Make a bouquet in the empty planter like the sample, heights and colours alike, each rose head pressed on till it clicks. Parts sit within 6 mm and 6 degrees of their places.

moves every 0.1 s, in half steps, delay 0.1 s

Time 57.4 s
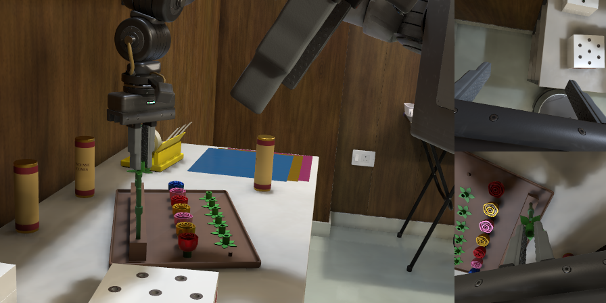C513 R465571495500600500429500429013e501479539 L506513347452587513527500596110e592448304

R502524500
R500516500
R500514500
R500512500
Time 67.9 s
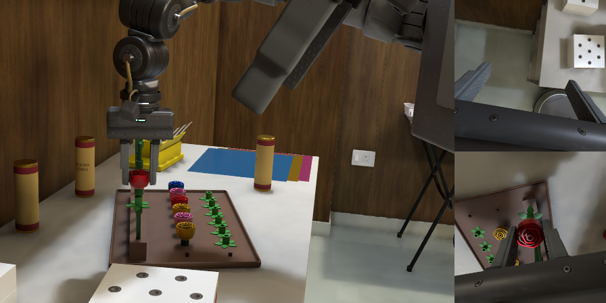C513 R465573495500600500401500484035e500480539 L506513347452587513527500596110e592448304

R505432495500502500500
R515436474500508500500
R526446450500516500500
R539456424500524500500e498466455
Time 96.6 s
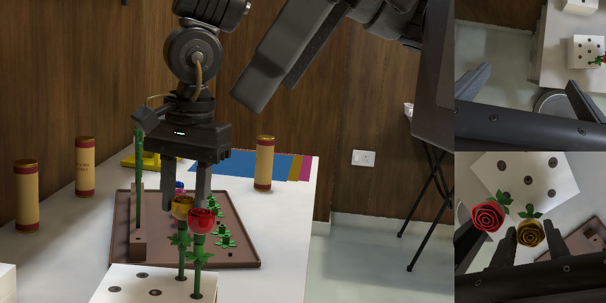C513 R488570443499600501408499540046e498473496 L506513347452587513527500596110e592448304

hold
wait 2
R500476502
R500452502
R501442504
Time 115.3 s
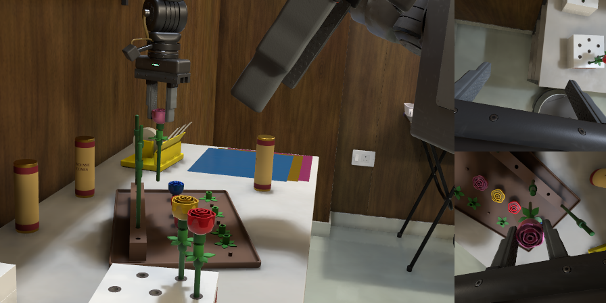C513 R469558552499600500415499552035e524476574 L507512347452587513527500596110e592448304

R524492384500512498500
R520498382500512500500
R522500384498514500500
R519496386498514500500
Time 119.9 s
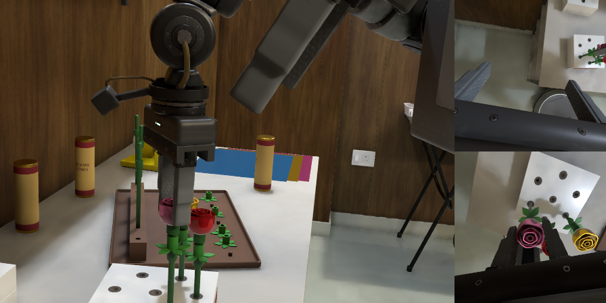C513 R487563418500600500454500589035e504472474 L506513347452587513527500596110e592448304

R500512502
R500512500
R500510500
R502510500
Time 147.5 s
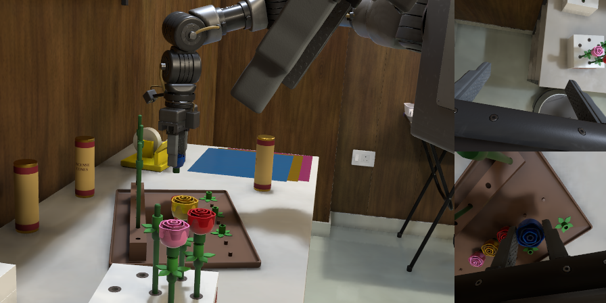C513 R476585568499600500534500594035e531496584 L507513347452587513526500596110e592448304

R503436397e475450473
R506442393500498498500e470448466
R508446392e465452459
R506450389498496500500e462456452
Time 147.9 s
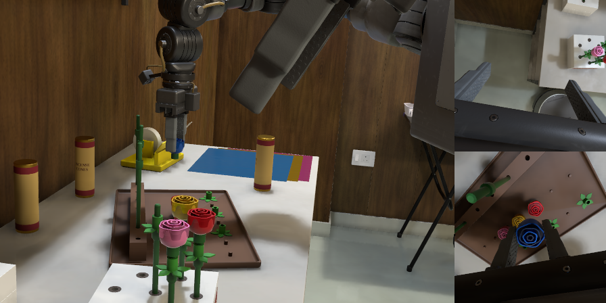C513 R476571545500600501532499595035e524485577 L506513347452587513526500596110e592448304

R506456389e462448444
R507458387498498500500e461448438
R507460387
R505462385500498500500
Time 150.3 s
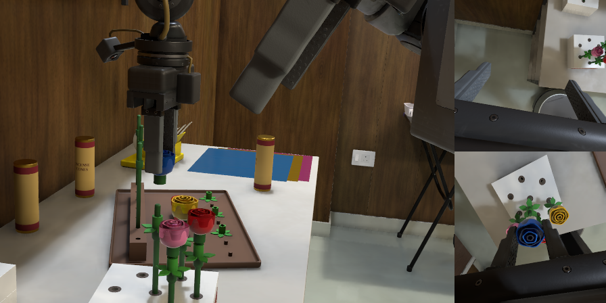C513 R481551431500600500526500597035e504462486 L506513347452587513527500596110e592448304

hold
hold
hold
R498502502
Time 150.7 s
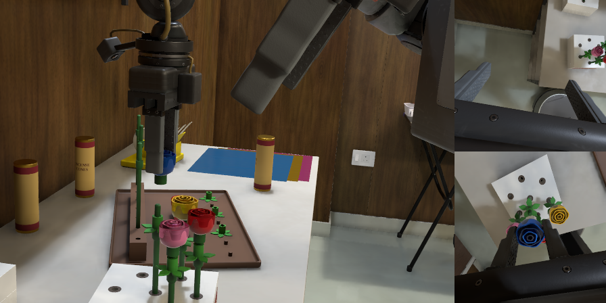C513 R481550431500600500526500597035e504462486 L507513347452587513527500596110e592448304

R498506502
R500508500
R500510500
R500510500
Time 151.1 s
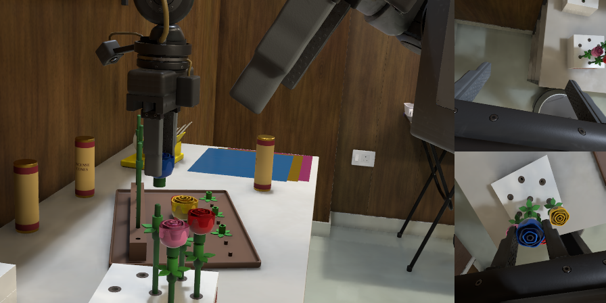C513 R481552431500600500526500597035e503463485 L506513347452587513527500596110e592448304

R498510502
R498510502
R498510502
R500510500
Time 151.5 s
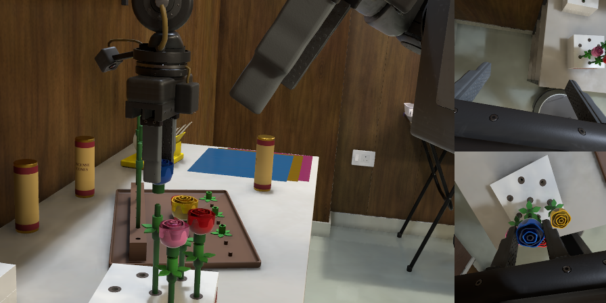C513 R480554431500600500526500597035e503465485 L506513347452587513527500596110e592448304

R500510500
R500510500
R500510502
R500510502
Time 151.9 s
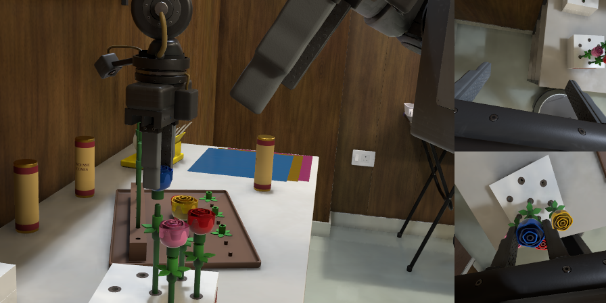C513 R480556431500600500526500597035e502466485 L506513347452587513527500596110e592448304

R500510502
R500510500
R500510500
R500510500
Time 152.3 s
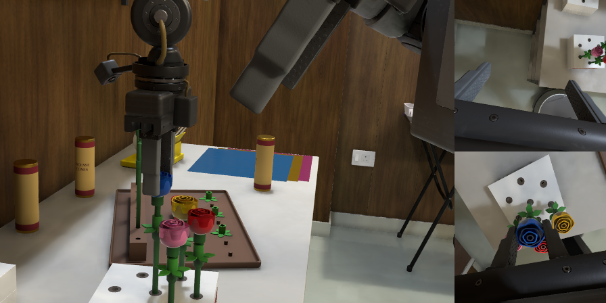C513 R480558431500600500526500597035e502467485 L506513347452587513527500596110e592448304

R500510500
R502510500
R502510498
R502510498
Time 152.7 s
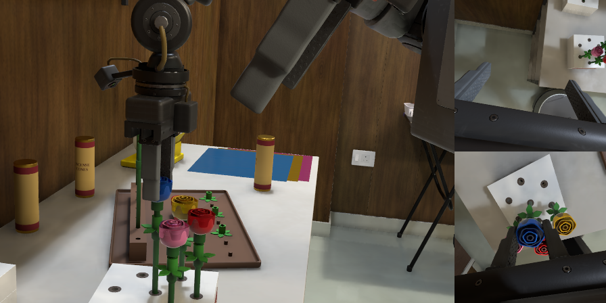C513 R480560431500600500526500597035e501468485 L507513347452587513527500596110e592448304

R500512500
R500514502
R500514502
R500512500
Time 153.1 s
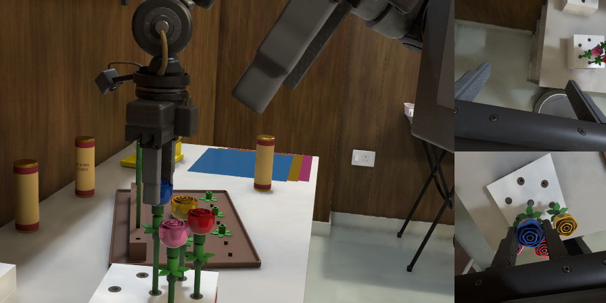C513 R480561431500600500526500597035e501469485 L507513347452587513527500596110e592448304

hold
hold
hold
R500506502
R500500502500498500511
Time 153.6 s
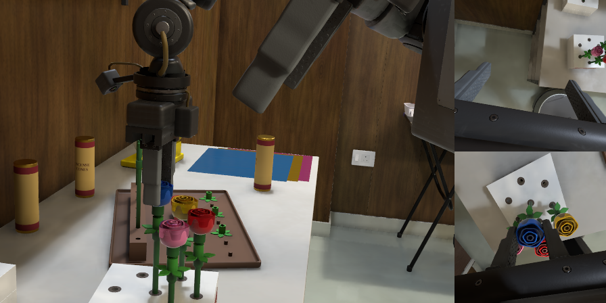C513 R480561431500600500526500597035e501469485 L507513347452587513527500596110e592448304

hold
R500500500500500500500
R500500500
R500494500
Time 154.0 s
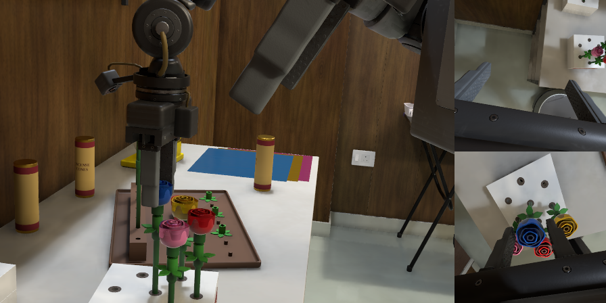C513 R480561431500600500525500597046e501469485 L506513347452587513527500596110e592448304

R500476500
R500456500
R500446502
R499448508
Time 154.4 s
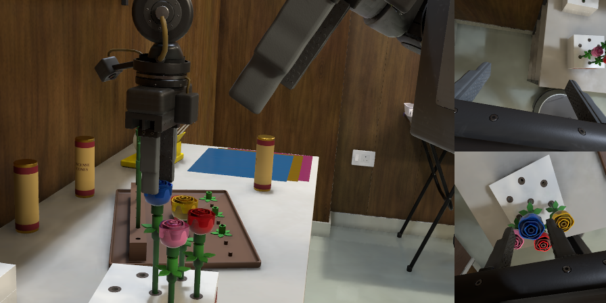C513 R480554431500600500525500597046e503465486 L506513347452587513527500596110e592448304

R494456529500504500500
R487468559500506500500
R480480586500508500500e496478577
R475486603500510500484e496482589
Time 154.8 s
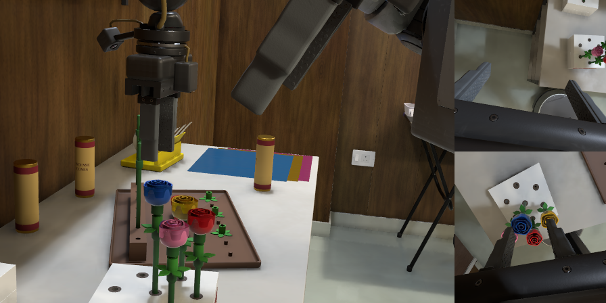C513 R478547441500600500529500596046e503460495 L507513347452587513527500596110e592448304

R473492611500510498500e496488595
R475496609500510498500e499494593
R476500607500510500500e503498590
R476504607500510500500
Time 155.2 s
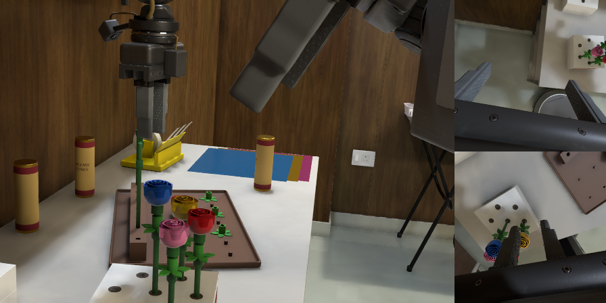C513 R473546463500600500536500593030e503458514 L506513347452587513527500596110e592448304

R473506611500510500500
R473508611500510500500
R474512609502510500500
R476514607502510500500
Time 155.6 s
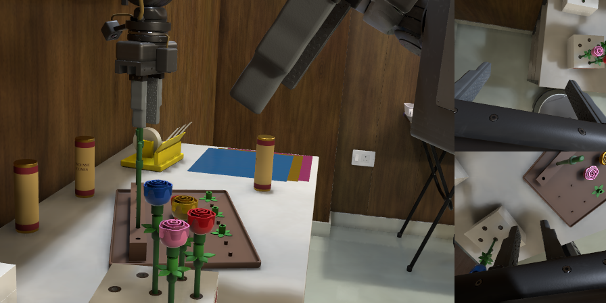C513 R468548485500600500542500591030e505460532 L506513347452587513527500596110e592448304

R477518603500510500500e516510566
R478522598500510500500
R481528580500508500500
R487532559502506500500
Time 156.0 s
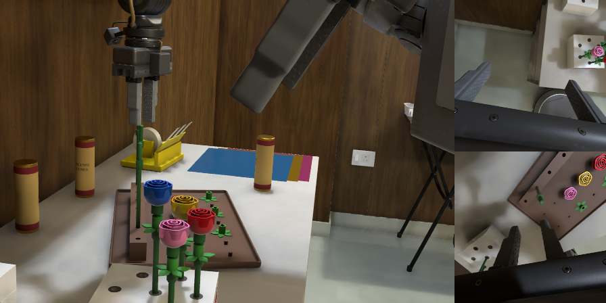C513 R464551503500600499547500588030e508462542 L507513347452587513527500596110e592448304

R493532529502504500500
R497530507
R500518498
hold
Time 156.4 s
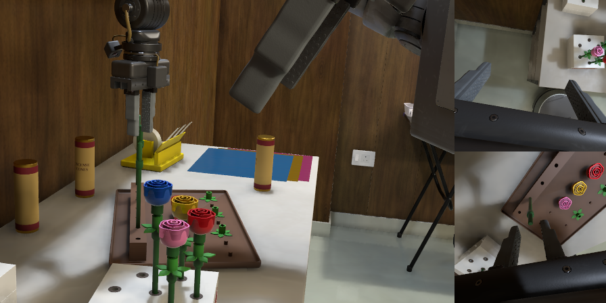C513 R463558508500600500549500587030e507467546 L506513347452587513527500596110e592448304

R502500500
hold
hold
R498520502
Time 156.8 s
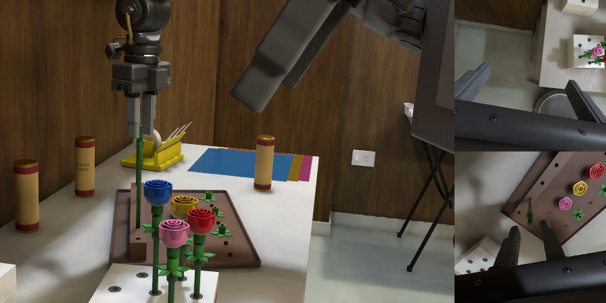C513 R463558508500600500549500587030e507467546 L507513347452587513527500596110e592448304

R498536502
R500540502e491534506
R500530500e492532509
R500516500
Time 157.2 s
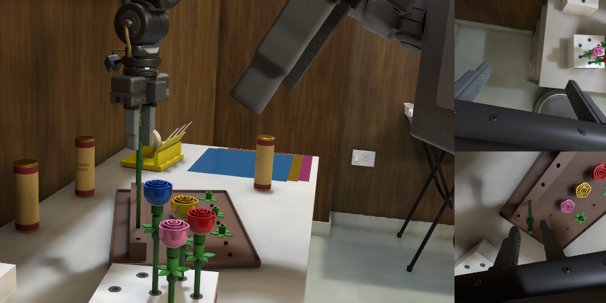C513 R463565509500600500549500587030e506473547 L506513347452587513527500596110e592448304

hold
hold
R502500498500500500470
hold
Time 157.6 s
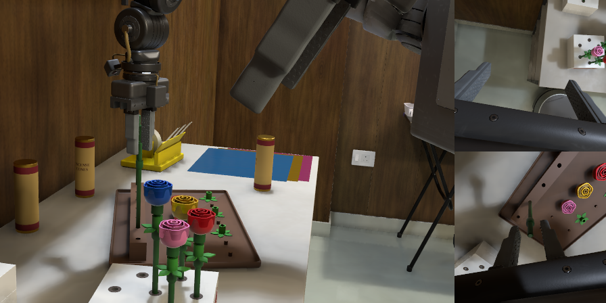C513 R463565509500600500549500587028e505473547 L507513347452587513527500596110e592448304

hold
R500500502
hold
hold
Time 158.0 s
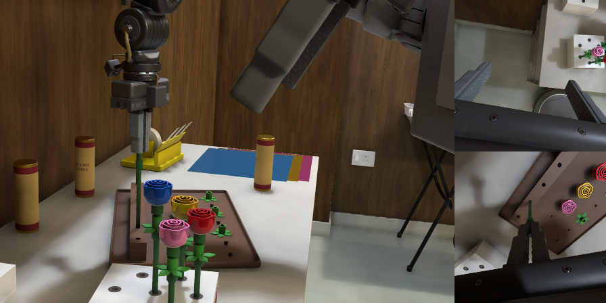C513 R463565509500600500549500587006e505473547 L506513347452587513527500596110e592448304

R500496500
R500474500
R498452500
R497444495
R492452486
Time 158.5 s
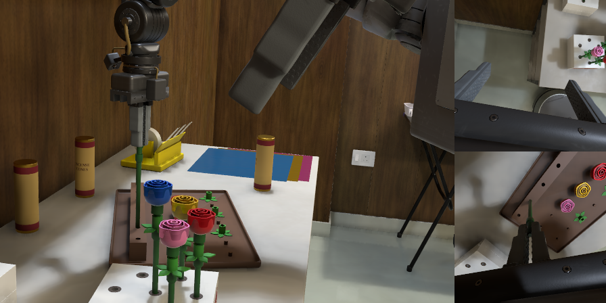C513 R463559509500600500549500587006e507469547 L506513347452587513527500596110e592448304

R477464459
R464472430
R463476404
R470476389
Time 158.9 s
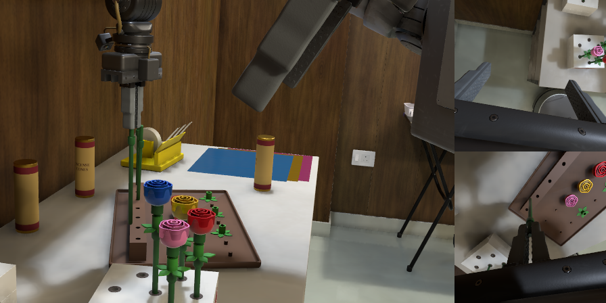C513 R458552499500600500549500587006e503467534 L507512347452587513526500596110e592448304

R481474385
R489474382e490488392
R497476384e497488394
R504476383e503490395
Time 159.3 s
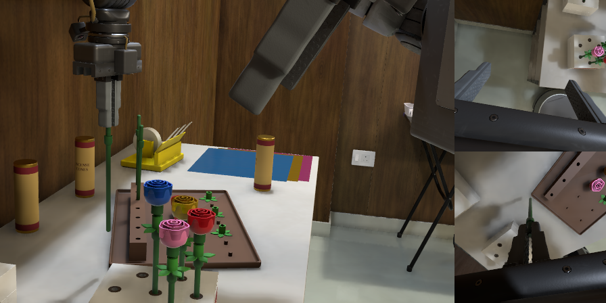C513 R454547476500600500549499587006e500464512 L506513347452587513526500596110e592448304

R512478382e513484397
R518478381e519486400
R528480383e520492402
R535482387e523498409
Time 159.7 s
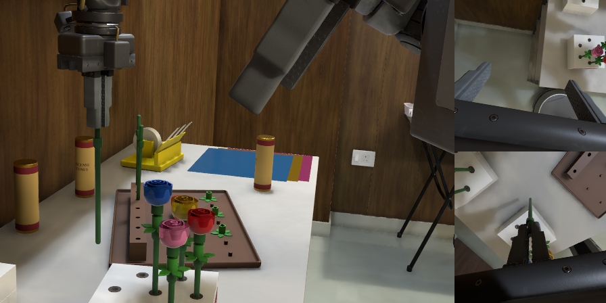C513 R456543452500600500549500587006e503462490 L506513347452587513526500596110e592448304

R543484390
R550486393
R560492399e533492433
R564498410e531490443
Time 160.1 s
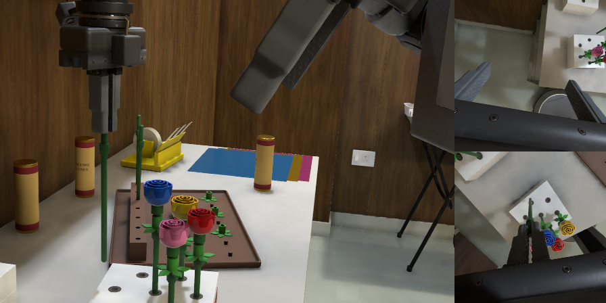C513 R465540429500600500549500587006e508462474 L506513347452587513526500596110e592448304

R557508435
R542518461
R523528484
R507532495
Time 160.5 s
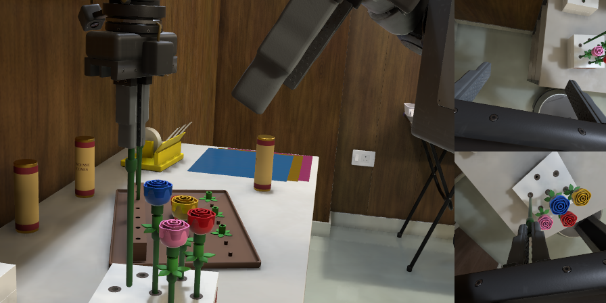C513 R475542417500600501549500587006e510462468 L507513347452587513526500596110e592448304

R500524500
hold
R502500500
hold
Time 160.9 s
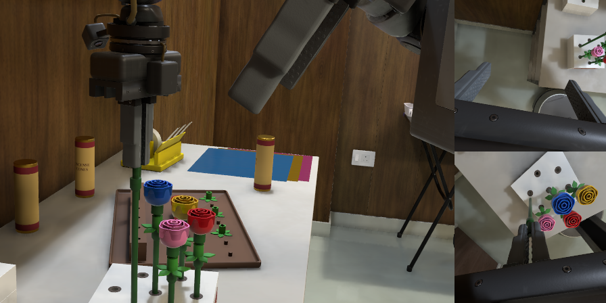C513 R475546417500600500549500587006e509464468 L506513347452587513527500596110e592448304

hold
hold
hold
R500500502
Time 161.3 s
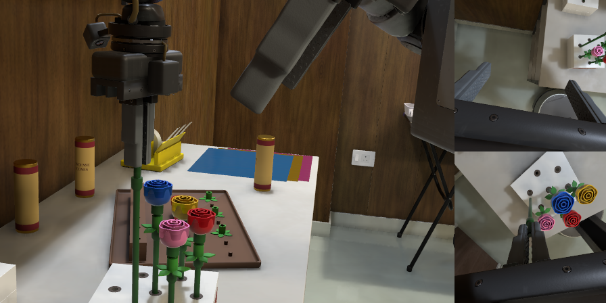C513 R475546417500600500549500587006e509464469 L507513347452587513527500596110e592448304

R500500502
hold
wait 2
R495500503
R493502507
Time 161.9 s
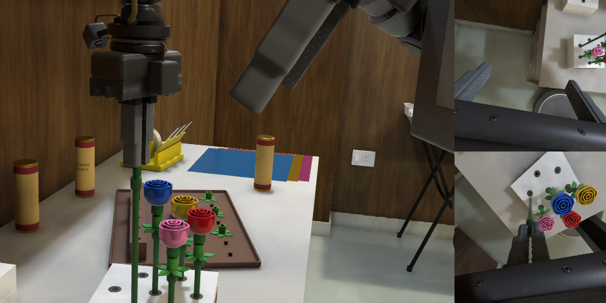C513 R475546417500600500549500587006e509464469 L506513347452587513527500596110e592448304

R490504508
R490504508
R493504507
R493506507
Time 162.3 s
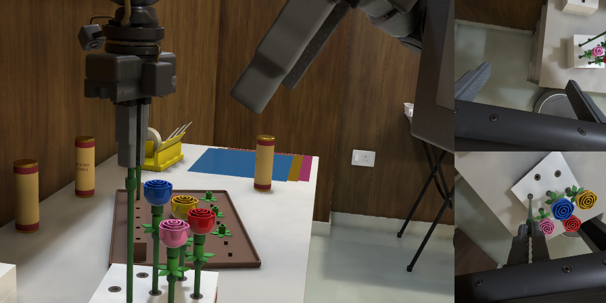C513 R473547419500600500549500587006e509465469 L506513347452587513527500596110e592448304

R495508505
R497510504
R500512500
R500512500
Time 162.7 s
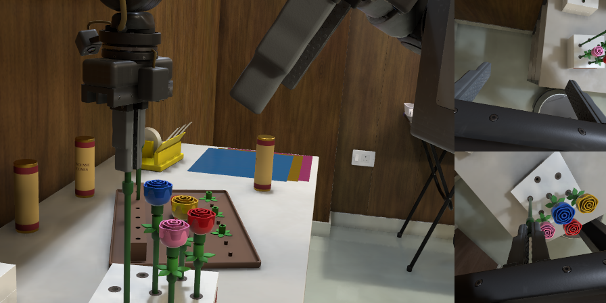C513 R472549419500600500549500587006e508466470 L506513347452587513527500596110e592448304

R500512500
R500512500
R502512500
R502512500
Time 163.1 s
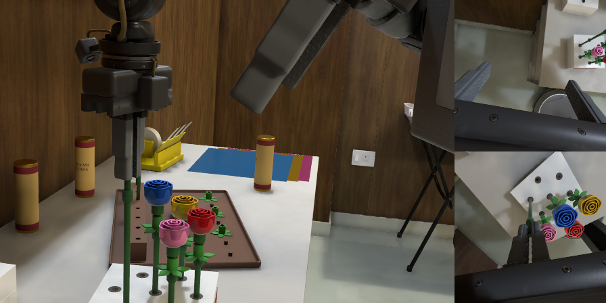C513 R472551419500600500549500587006e507468470 L506513347452587513527500596110e592448304

R500512502
R500512500
R500512500
R502512500
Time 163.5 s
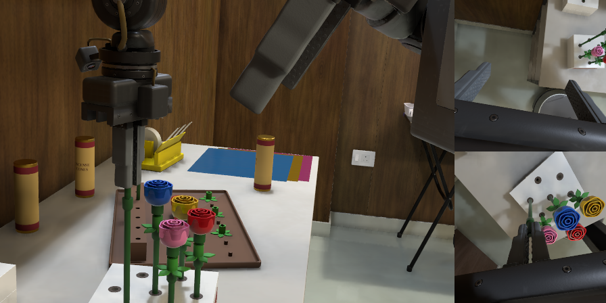C513 R472554419500600500549500587006e507469470 L506513347452587513527500596110e592448304

R500512500
R500512500
R500512500
R502512502
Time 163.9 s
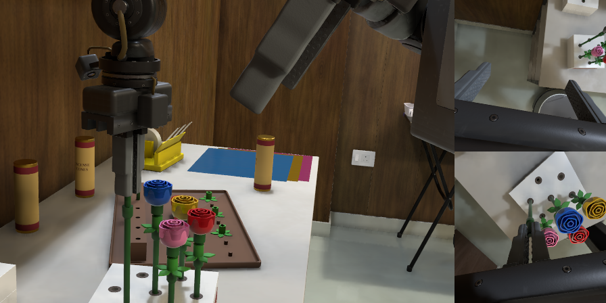C513 R472556419500600500549500587006e506471470 L506513347452587513527500596110e592448304

R500510502
R500508500
R500508500500500500520
hold
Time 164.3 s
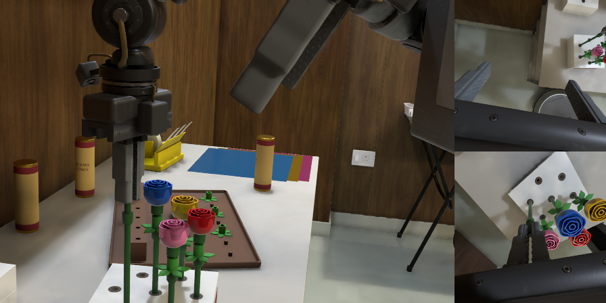C513 R472558419500600500549500587006e506472470 L506513347452587513527500596110e592448304

hold
hold
hold
hold
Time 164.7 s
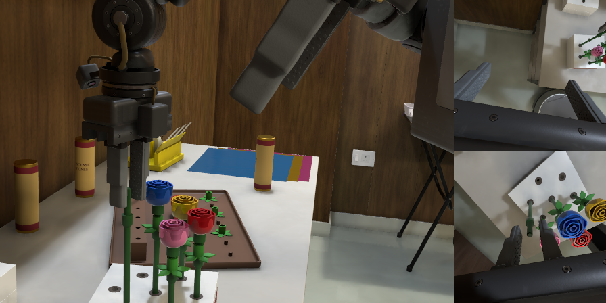C513 R472559419500600500549500587026e505472470 L506513347452587513527500596110e592448304

hold
hold
R502500500
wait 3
R500476500
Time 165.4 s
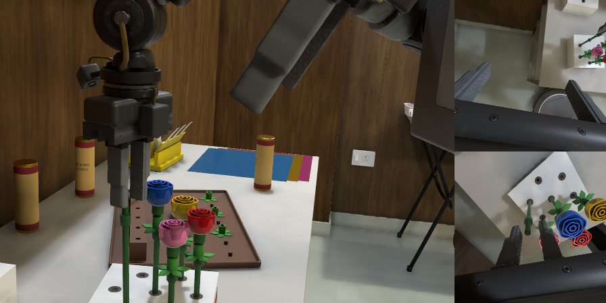C513 R473559419500600500549500587026e505472470 L506513347452587513527500596110e592448304

R500454502
R499448508
R500460520
R496478552500502500500
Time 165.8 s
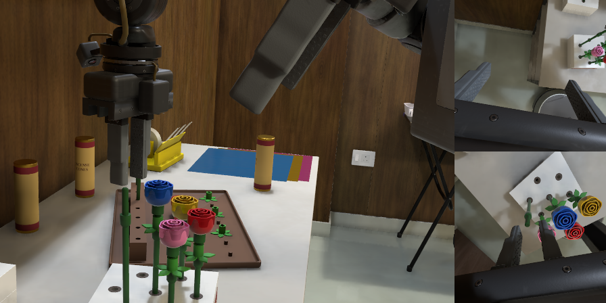C513 R473551420500600500549500587026e507468471 L507513347452587513527500596110e592448304

R492490584500502500504
R490502608e474480609
R490508616498502500500e477484614
R492512621500504500500
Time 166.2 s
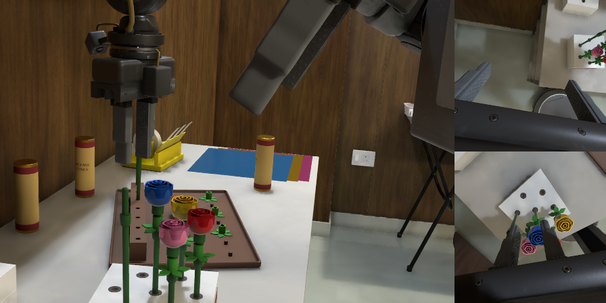C513 R471550440500600500551500586030e502463492 L506513347452587513527500596110e592448304

R492514617
R492518617500504498500
R490520616
R490522616500502500500
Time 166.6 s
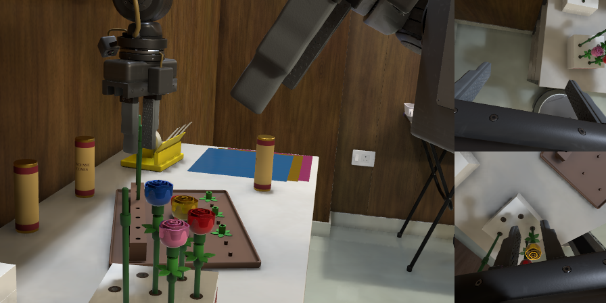C513 R470553461500600500553500585030e500463509 L507513347452587513527500596110e592448304

R490520616502502500500e511504594
R492520617502504500500e516504590
R493522615e518510589
R493524613500502500500e519514585
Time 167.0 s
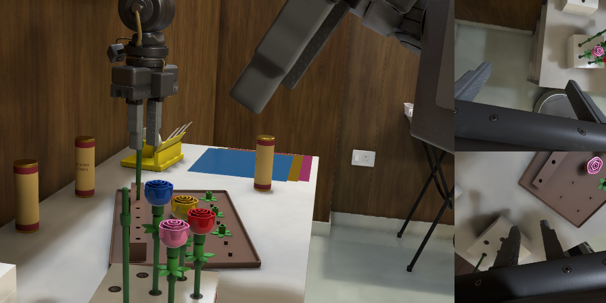C513 R468557487500600500554500584030e503466533 L507513347452587513527500596110e592448304

R491526614500502500500
R490526616500504500500e523528584
R490528616e523538582
R491530614
